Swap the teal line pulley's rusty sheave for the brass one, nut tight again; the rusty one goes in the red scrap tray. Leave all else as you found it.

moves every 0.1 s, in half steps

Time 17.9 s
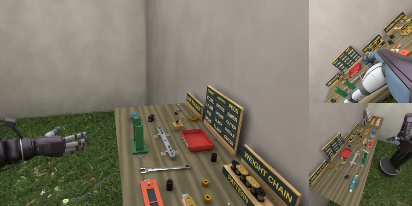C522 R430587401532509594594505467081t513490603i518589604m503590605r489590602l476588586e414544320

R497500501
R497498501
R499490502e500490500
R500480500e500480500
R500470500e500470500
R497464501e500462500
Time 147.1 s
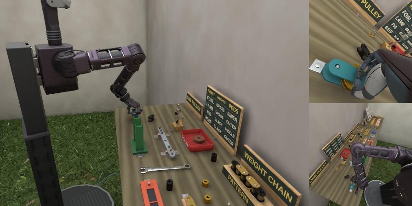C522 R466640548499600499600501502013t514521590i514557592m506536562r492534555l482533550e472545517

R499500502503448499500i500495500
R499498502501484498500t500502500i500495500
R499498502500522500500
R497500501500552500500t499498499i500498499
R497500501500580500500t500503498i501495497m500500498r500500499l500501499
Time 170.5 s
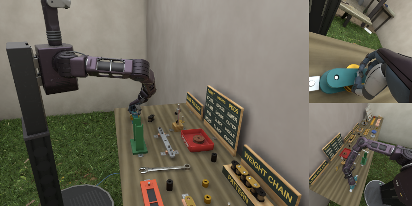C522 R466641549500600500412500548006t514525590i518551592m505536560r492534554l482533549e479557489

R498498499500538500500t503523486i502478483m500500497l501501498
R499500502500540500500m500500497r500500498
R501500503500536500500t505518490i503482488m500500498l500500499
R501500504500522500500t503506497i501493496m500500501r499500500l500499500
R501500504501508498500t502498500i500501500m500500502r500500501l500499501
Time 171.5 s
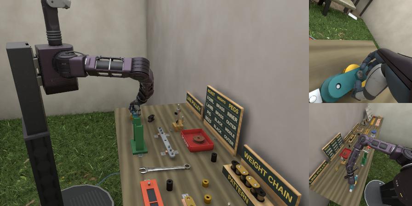C522 R466641549500600500429500570016t512519590i515559592m505536560r492533554l482532548e479554484

R497490501t501497500i498504500l500500501
R497474501m500500501r500500501l500500501
R497462497503496499500t500490501i499511501
R497458489510488495500t500487508i499517511
R495460482519480493500t500483513i499524513
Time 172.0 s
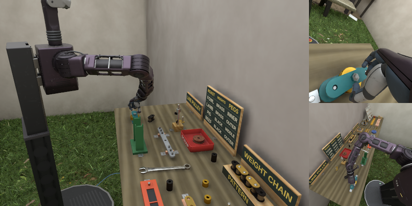C522 R466635548502600503427499568030t513511592i513569595m505536562r492533555l482532549e479551482

R497462478524476491500t501481511
R495468475526474490500t501487506
R495468475529472488500t500493502
R496470473529472488500t499498500
R496470473529472488500t499499500
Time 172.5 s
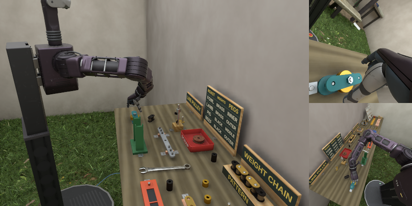C522 R465626543507596526413493550056t513492604i512586605m505536562r492533555l482532549e476551467

R496470473529472488500
R495470475526472490500
R498470474526472490500
R497470476529472488500
R497472476529472488500
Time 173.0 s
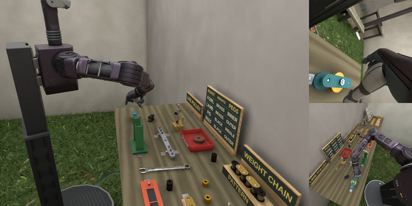C522 R465619537507586550404493526057t513492604i512586605m505536562r492533555l482532549e472554454

R497474478525474489500
R500478481519480492500
R498484487514486494500
R498490493509490497500
hold
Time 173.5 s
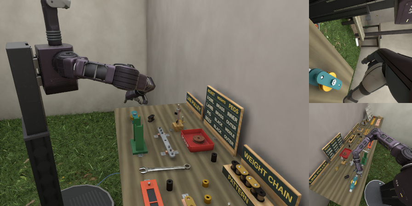C522 R465614533503577564401497510057t513492604i512586605m505536562r492533555l482532549e469555448

hold
hold
hold
hold
hold
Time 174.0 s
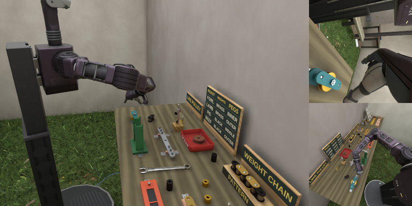C522 R465614533503577564400497509057t513492604i512586605m505536562r492533555l482532549e469555448

hold
hold
hold
hold
hold
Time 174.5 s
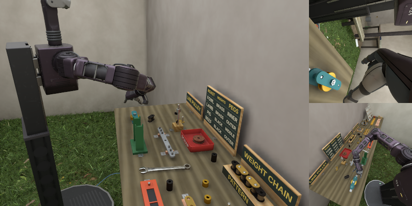C522 R465614533503577564400497509057t513492604i512586605m505536562r492533555l482532549e469555448

done
